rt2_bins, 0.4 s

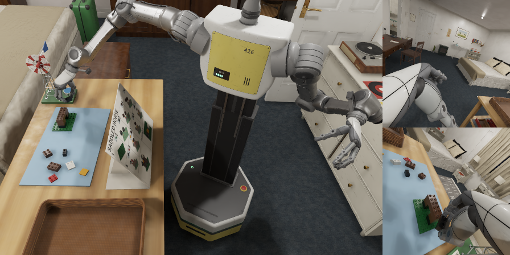R 263 -800 116, 2 -5 -100, 94 -33 4, 25, tips 15 29 134, 25 71 135, 8 71 135, -11 45 61. L 247 405 359, 51 -63 -59, -81 -59 -6, 104, tips 9 10 133, 25 -112 135, 6 -113 135, -11 -113 131. Camera 1012 177 1066, -65 -24 -72, -41 91 7

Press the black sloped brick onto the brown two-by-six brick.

0 142 128 128 137 127 39 229 128 128 128 128 128 128 128 128 128 128 129 127 128 128 128 128 128 128 0 128 128 128 128 128 128 128 128 128 128 128 128
